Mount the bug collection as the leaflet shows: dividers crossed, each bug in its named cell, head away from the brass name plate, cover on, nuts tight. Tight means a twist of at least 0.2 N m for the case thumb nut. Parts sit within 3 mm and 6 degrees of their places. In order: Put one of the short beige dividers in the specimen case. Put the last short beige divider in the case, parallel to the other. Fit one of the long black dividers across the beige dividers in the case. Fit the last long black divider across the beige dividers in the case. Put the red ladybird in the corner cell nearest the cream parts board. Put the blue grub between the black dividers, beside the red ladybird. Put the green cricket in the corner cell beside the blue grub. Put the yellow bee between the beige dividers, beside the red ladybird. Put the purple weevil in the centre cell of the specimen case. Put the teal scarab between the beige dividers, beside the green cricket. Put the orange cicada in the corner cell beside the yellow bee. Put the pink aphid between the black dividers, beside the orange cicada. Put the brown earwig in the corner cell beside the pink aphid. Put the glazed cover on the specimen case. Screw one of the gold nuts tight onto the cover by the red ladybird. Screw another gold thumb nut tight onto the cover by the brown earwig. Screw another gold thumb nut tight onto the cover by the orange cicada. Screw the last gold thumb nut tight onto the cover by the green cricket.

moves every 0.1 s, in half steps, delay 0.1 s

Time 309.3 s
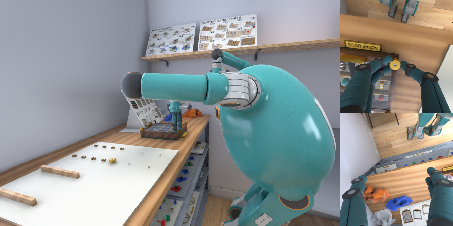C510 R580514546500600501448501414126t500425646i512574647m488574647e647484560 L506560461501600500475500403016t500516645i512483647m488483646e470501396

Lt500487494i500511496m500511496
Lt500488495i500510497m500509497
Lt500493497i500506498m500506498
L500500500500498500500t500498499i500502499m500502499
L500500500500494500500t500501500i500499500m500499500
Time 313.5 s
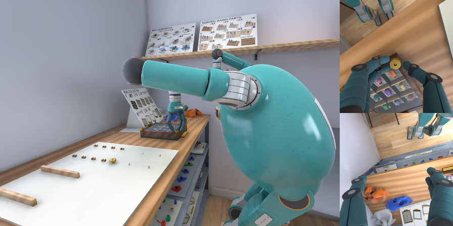C510 R580514546500600501448501414126t500425646i512574647m488574647e647484560 L506560462500600500420500440027t500523645i512478647m488479646e472490396

L500502500500506500500t500496500i500505500m500505500
L500502500500506500500t500496500i500500499m500499500
L498502500500514500500t500501500i500501500m500501500
L498500500500528500500t500489496i500510497m500510497
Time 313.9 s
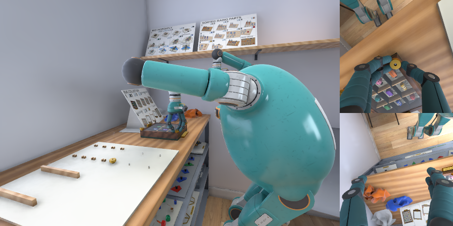C510 R580514546500600501448501414126t500425646i512574647m488574647e648484560 L506560462500600500418500443020t500518645i512482647m488482647e471490396

L500500500500562500500t500478489i500520492m500519492e500498500
L500500500500594500500t500470483i500526488m500525488
L500500500500606502500
L500500500500610502500i500525489m500523490
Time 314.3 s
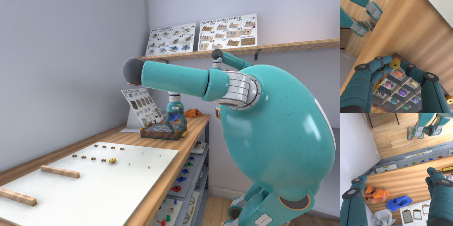C510 R580514546500600501448501414126t500425646i512574647m488574647e647485560 L506560462500600500403500474016t500516644i512483646m488484646e471491397

L500498500500612500500t500472485e500504502
L500498500500610500500
L500498498500610502500
L500498498500610502500
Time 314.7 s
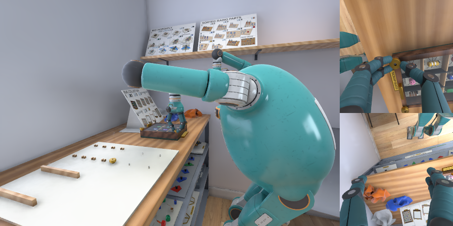C510 R580514546500600501448501415126t500425646i512574647m488574647e648484560 L506560463500600500421500562015t500516644i512483646m488485646e471492397

L500498498500610502500e498504496
L500498498500610500500
L500498498500610500500
L498498498502610502500e500504496
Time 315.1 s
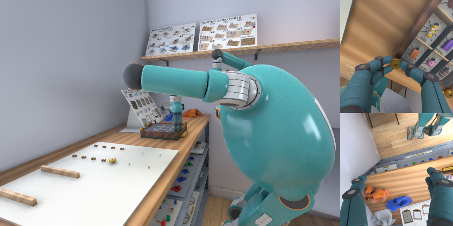C510 R580514546500600501448501414126t500425646i512574647m488574647e647485560 L507560463500600500492500600015t500516644i512484646m488485646e471494397

L498498498502612502500
L498498498500610502500
L498498498500610500500
L498498498500610500500e500502498
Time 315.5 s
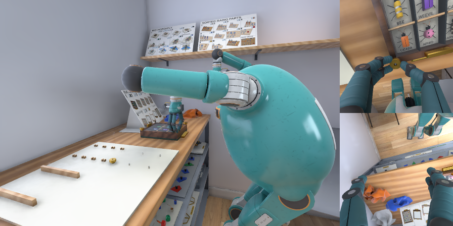C510 R580514546500600501448501414126t500425646i512574647m488574647e647484560 L507561462500600500569500573015t500516644i512484646m488486646e470496397

L498498498500610500500
L498498498502606500500
L498498500502582500500
L498498500500556500500t500473485i500522490m500519491
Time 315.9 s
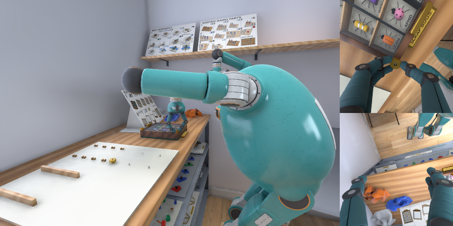C510 R580514546500600501448501414126t500425646i512574647m488574647e647485560 L507561462500600500600500500015t500516644i512484646m488486646e470498397

L498498500500544500500t500472485i500523490m500520491e500496498
L498498500500540500500t500471484i500524489m500521490
L498498500500540502500
L498498500500540500500
